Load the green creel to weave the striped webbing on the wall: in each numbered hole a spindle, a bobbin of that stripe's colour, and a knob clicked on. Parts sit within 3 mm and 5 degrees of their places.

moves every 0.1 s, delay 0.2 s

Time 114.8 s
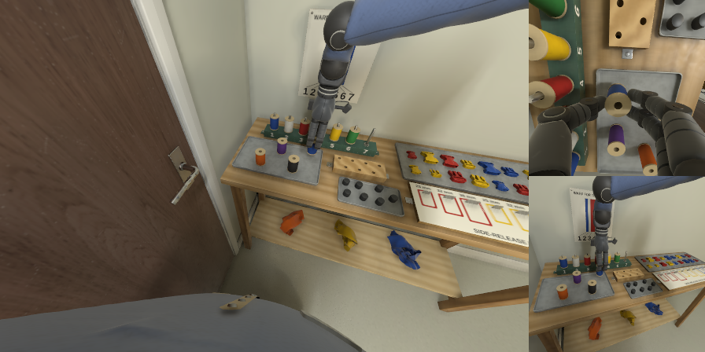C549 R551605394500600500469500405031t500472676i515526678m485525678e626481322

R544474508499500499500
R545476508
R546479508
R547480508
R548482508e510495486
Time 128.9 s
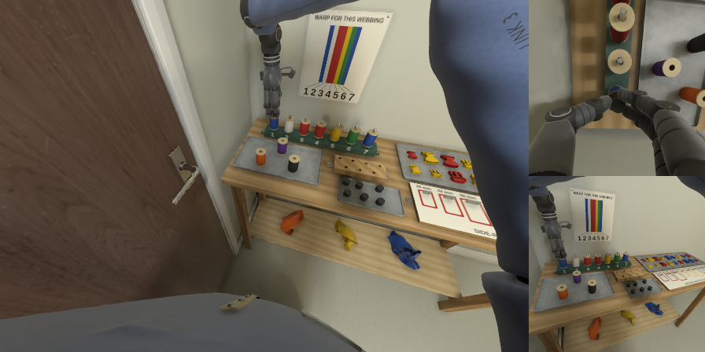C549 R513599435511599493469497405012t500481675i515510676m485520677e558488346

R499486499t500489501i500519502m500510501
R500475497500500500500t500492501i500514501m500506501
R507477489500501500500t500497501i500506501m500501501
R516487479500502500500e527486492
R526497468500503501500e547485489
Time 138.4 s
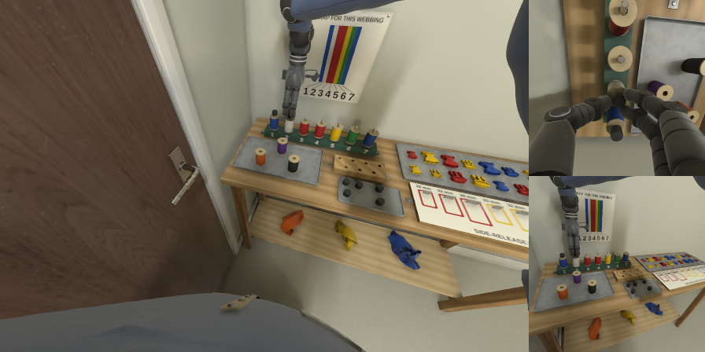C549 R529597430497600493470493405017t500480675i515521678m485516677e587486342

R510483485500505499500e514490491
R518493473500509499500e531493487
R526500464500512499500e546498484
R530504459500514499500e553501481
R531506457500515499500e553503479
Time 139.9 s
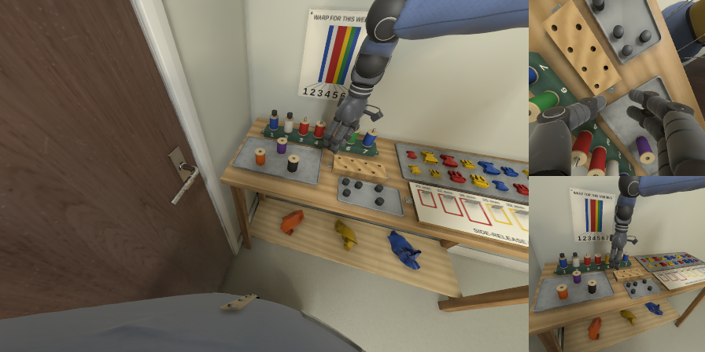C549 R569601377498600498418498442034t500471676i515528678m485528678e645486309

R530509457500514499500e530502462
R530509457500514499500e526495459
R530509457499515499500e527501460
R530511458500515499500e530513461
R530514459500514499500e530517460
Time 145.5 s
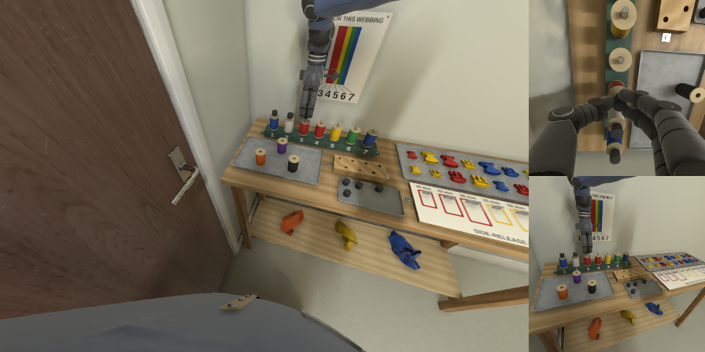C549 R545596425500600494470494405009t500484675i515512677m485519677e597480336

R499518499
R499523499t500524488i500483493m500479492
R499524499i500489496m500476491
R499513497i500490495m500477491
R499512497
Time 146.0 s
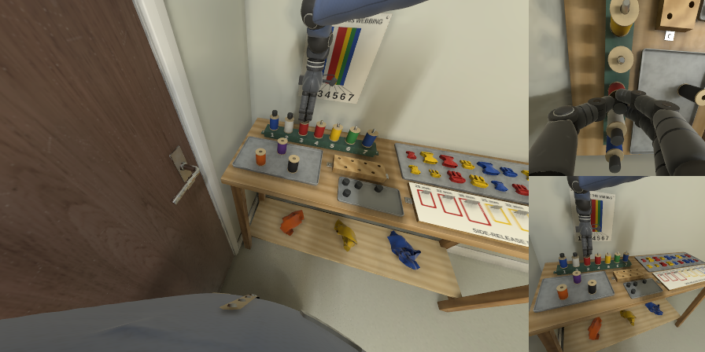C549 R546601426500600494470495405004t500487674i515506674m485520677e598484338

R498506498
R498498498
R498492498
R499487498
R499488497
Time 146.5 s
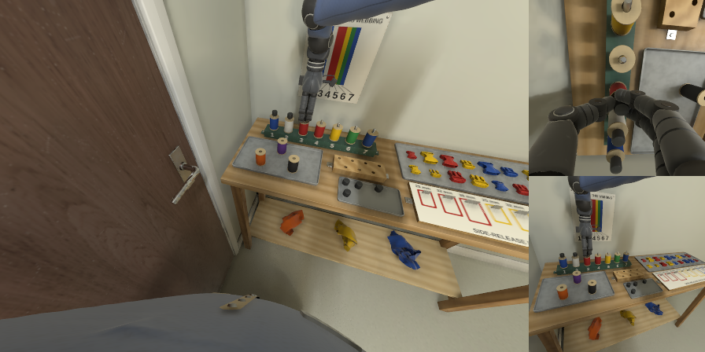C549 R545600426500600494470494405004t500487674i515506674m485521677e598484338

hold
R498498499
hold
hold
hold
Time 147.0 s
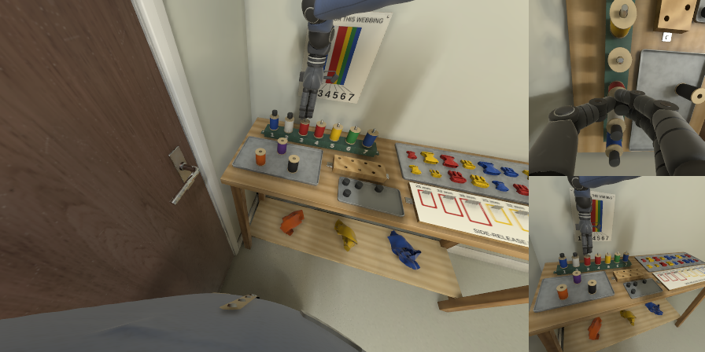C549 R545597425500600494470494405003t500488674i515505674m485521678e598481336

hold
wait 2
R498494500
R499489500
R499491499
R499496499
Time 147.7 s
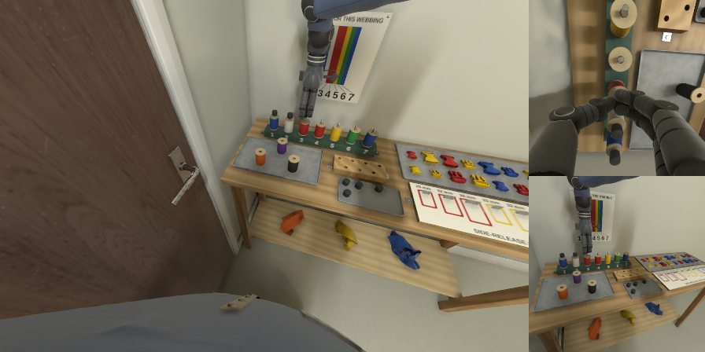C549 R545596426500600494470494405003t500488674i515505674m485521678e598481336

hold
hold
R500502499502500505500
R502505499504500510500e535512493
R505506499504500512500e543517491
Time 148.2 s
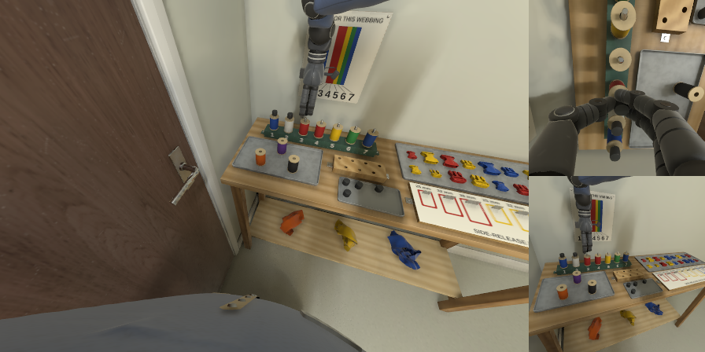C549 R545594426499600494470494405003t500488674i515505674m485521678e597480336

R503504499504500512500e542519491
R501502500503501508500
Ri500492496m500475490
hold
hold
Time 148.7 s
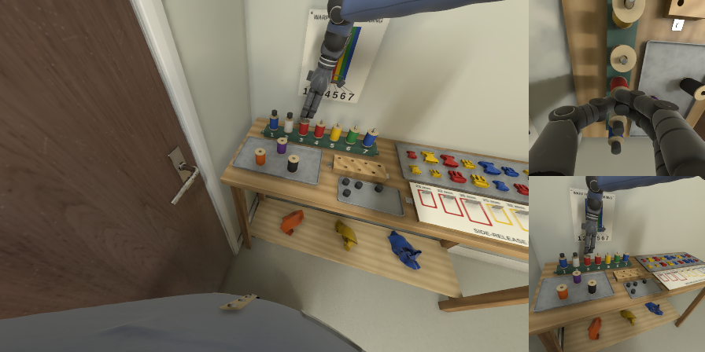C549 R546597426482598500471495405003t500488674i515505674m485521678e615486331

hold
R500499499
R500499499
R500499499
hold
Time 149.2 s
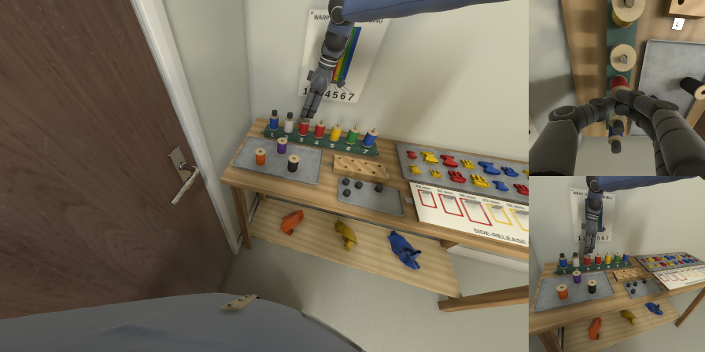C549 R546597426482598501470495405003t500488674i515505674m485521678e616486331

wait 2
R498500499
R497501498
R498503498
R499504499
R499505500
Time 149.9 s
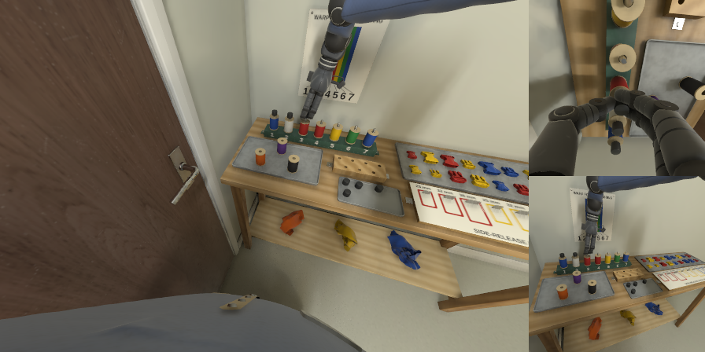C549 R546598426482598501471495405003t500488674i515505674m485521678e616487331

R498505500
hold
hold
hold
hold
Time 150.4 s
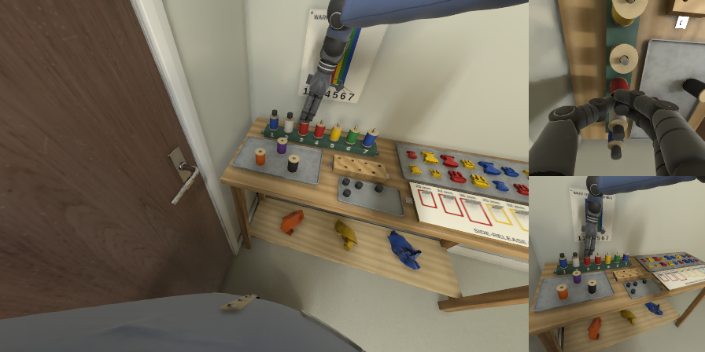C549 R546600426482598501471495405003t500488674i515505673m485521678e617488332

R499499499
R498499499
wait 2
Ri500493498
hold
Rt500516492i500495498m500481493
Rt500505498i500498499m500493498
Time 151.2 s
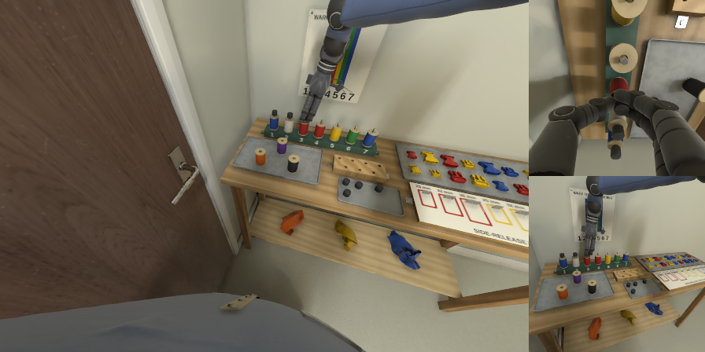C549 R546600426482598501470495405003t500488674i515505673m485521678e617488332

Rt500499500i500501500m500501500
Rt500498500i500502500m500502500
Rt500497500i500504500m500503500
Rt500497500i500505501m500503500
Rt500491501i500517503m500505499
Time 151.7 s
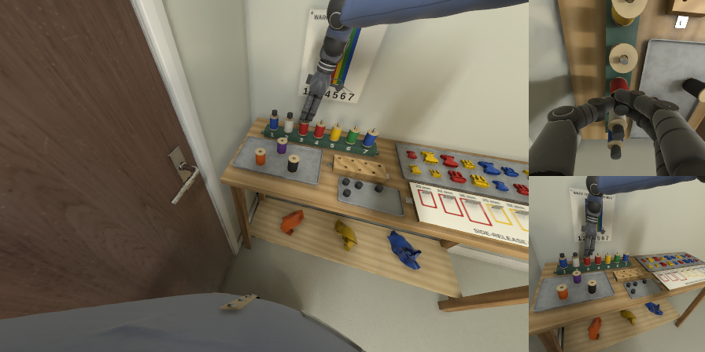C549 R546600426482598501471495405007t500485674i515505673m485524678e616488332

Rt500491502i500522505m500505499
Ri500524505
Rt500496502i500521505
R498500499500500499500t500498501i500516503m500499500
R497497499498500495500i500506501m500497500
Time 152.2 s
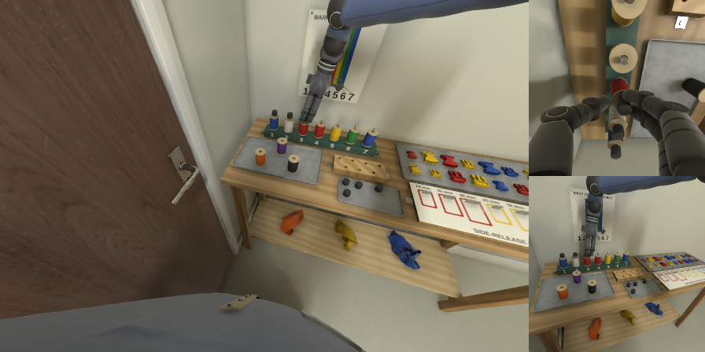C549 R546600426482598501471495405028t500476676i515522676m485531678e616488332

R496494499496500490500t500499500i500494500m500495501
R494492500495500488500i500490499m500496500
R495492500495500488500i500491499m500497500
R497495499497500492500
hold
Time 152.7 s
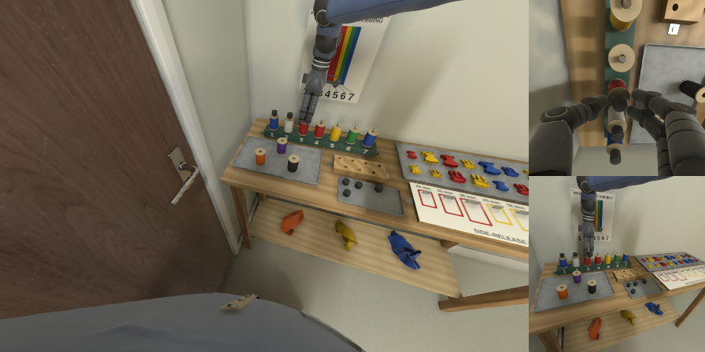C549 R545599426493600496470494405033t500473677i515531679m485527678e604484335

hold
hold
hold
hold
R497498500
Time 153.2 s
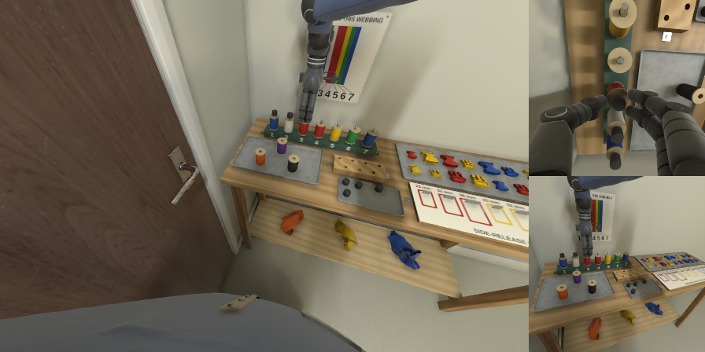C549 R545598425500600493469493405030t500473677i515526678m485526678e597482337

hold
hold
R498499499
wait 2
R499498499t500505500i500495500m500495500
R500497499
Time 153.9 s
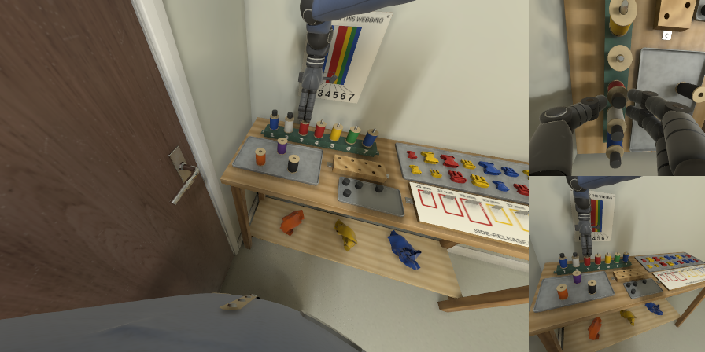C549 R545598426500600493469493405030t500473677i515526678m485526678e597482337

R500498499t500505500i500495500m500495500
Rt500505500i500495500m500495500
R499500499t500505500i500495500m500495500
Rt500505500i500495500m500495500
Rt500501500i500500499m500495500
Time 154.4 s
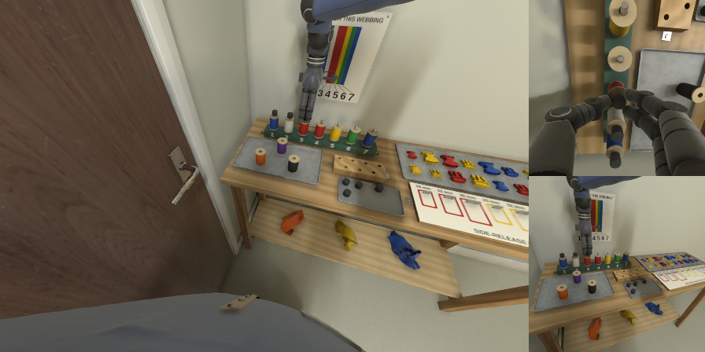C549 R545598425500600493469493405017t500480677i515520678m485519678e597482337

Rt500506497i500495498m500496498
Rt500516493i500487495m500489495
R498500499t500525488i500481493m500483492
R498503499t500519491i500485494m500486494
R499506499
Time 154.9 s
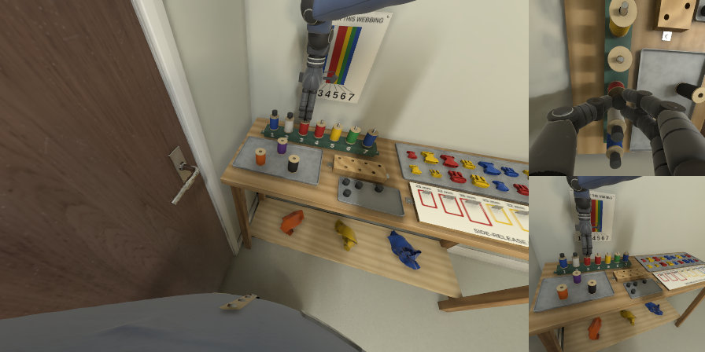C549 R545598425500600493469493405012t500483676i515517677m485516677e597482337

R499510499t500520491i500484494m500485494
R499514499t500522490i500482493m500483493
R499514499t500525488i500480492m500481492
R499512499t500526487i500479492m500480492
R498505499
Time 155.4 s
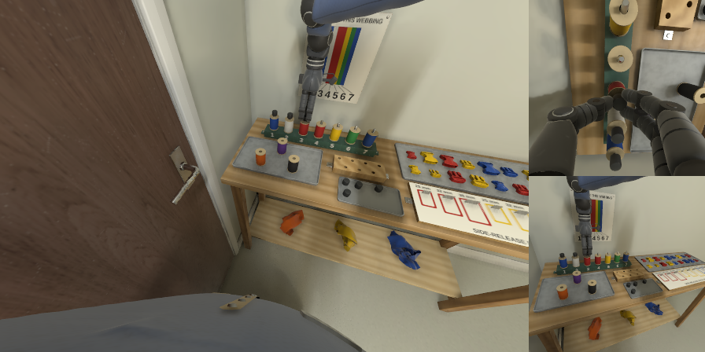C549 R545599426500600493469494405010t500484675i515517677m485516677e597483338

R498497498t500525488
R498491498
R499487498
R499487498
hold
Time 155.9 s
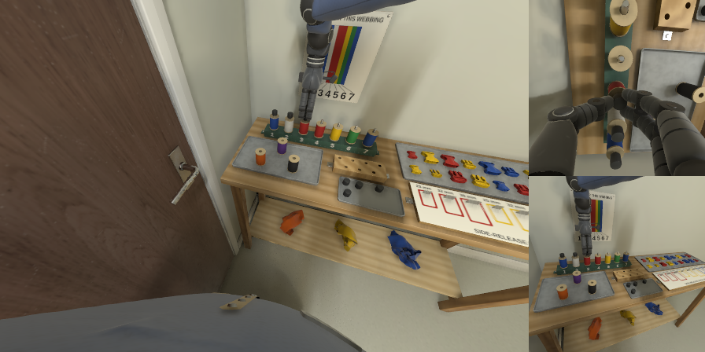C549 R545597425500600493469493405010t500484675i515517677m485516677e597482337

hold
hold
hold
hold
R499498499
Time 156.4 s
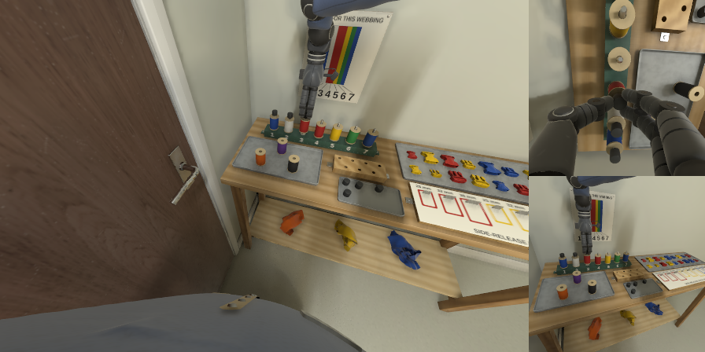C549 R545595425500600493469493405010t500484675i515517677m485516677e597481336

R500498499e496500502
hold
hold
hold
R499505499t500522490i500482493m500483493
R499511499t500509496i500492497m500493497
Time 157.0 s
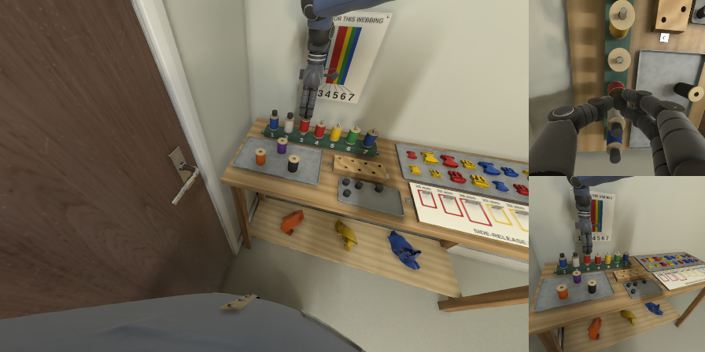C549 R545595425500600493469493405010t500484675i515517677m485516677e596480336

R499508499t500499500i500501500m500501500
Rt500498500i500502500m500502500
Rt500497500i500503500m500503500
R499496499t500497500i500504500m500503500
R499485499t500490500i500509500m500509500
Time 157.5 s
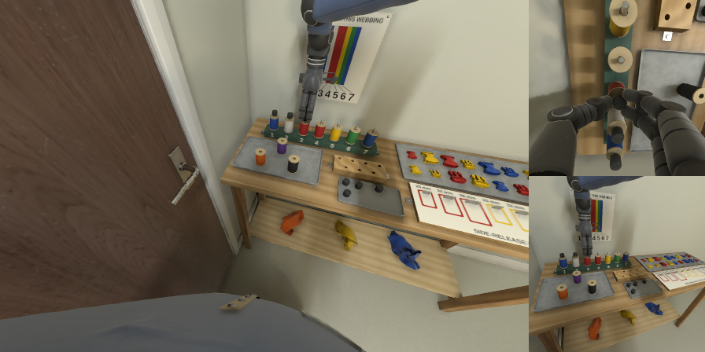C549 R545599425500600493469493405014t500482676i515519678m485518677e597482337

R500476496m500509500
R503479484500497500500m500506500
R508489471500493500500t500497500
R514498459501490500500t500499501
R517505450501488501500e541490474
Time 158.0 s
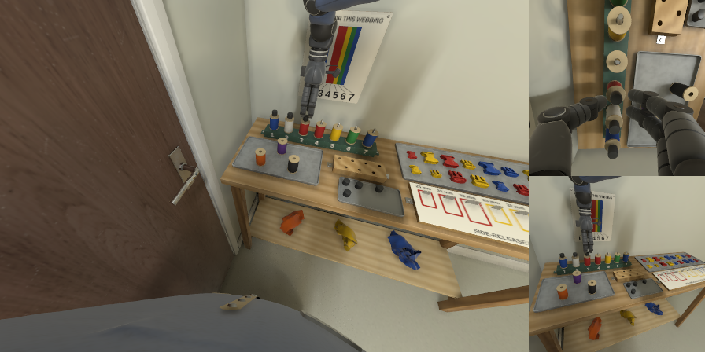C549 R546592423500600493471493405033t500472676i515527678m485527677e599478334

R518509446501488501500
R517510446501488500500
R517511447501487500500m500501501
R516512447500487501500e537499474
R517513447500488501500e535500474
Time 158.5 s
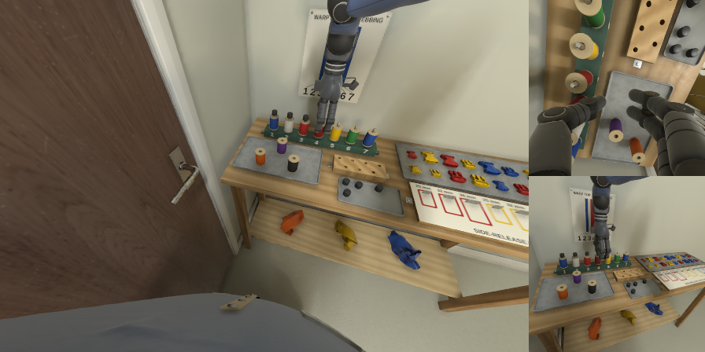C549 R555594398501600496491497400035t500471677i515528678m485527678e620472320

R517514447500488501500e534502474
R517515447500488501500e534505474
R517516448500488500500e532506474
R517517449501488500500e531508475
R516519451501488500500e530510476
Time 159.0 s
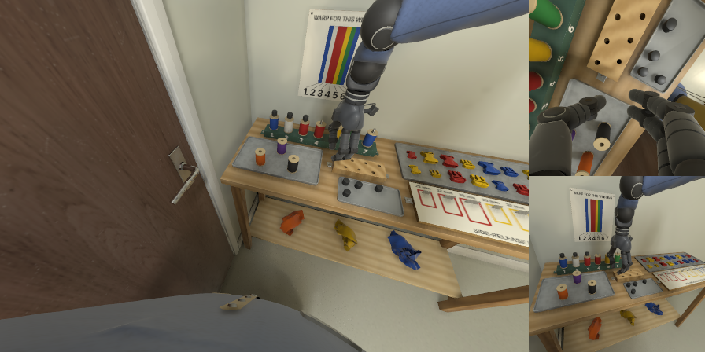C549 R565603370500600499514499401035t500471677i515528678m485529678e639471305

R513521459500490500500e525512483
R508521470499493500500e518514492
R503513485499497500500e511510497
Re505505499
R499499499500500500500
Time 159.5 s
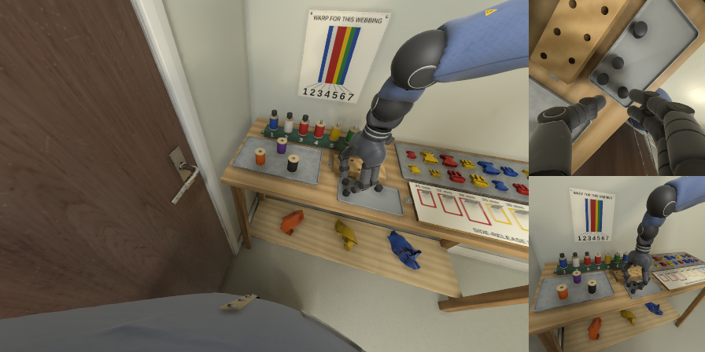C549 R572613348500600500533500406035t500471677i515528678m485529678e651476295

hold
R499500499t500505500i500496500m500495500
R499507500m500494500e507515505
R499514500t500505500i500496500m500494500e512528509
R500517499t500505500i500496500m500494500e511526509
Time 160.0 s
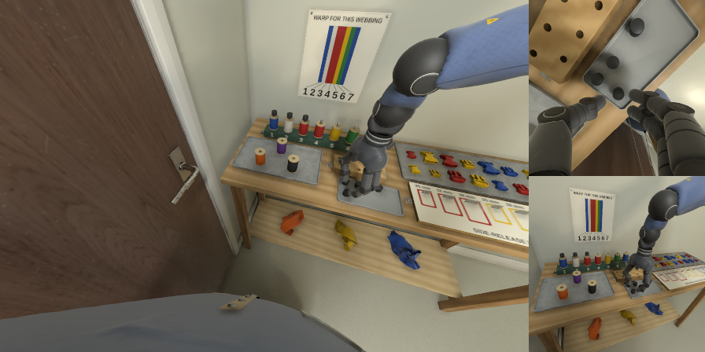C549 R573615346500600500534500406034t500472677i515528678m485528678e653477294

R499514499t500505500i500496500m500494500e505516507
R499510499t500505500i500496500m500494500
R498506499t500505500i500496500m500494499
R499502499t500505500i500496500m500494499
Rt500501499i500501500m500499499
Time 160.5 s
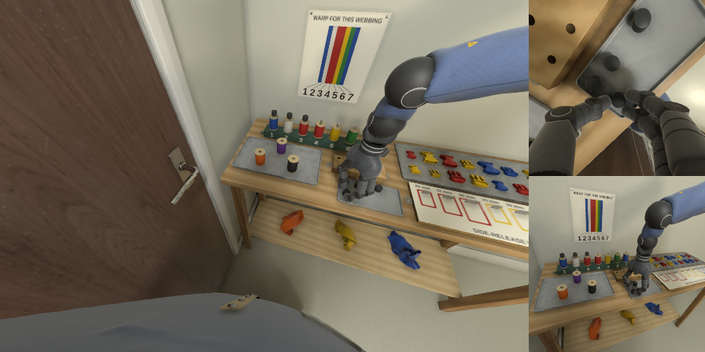C549 R573623346500600500534500406018t500480677i515521678m485518679e655486298

R499500500t500510496i500493498m500492497
R499498500t500521490i500485494m500484493
R499487500t500522490i500483494m500483493
R498476502500501500500t500519492i500485495m500484494
R496472511500503500500t500518492i500484494
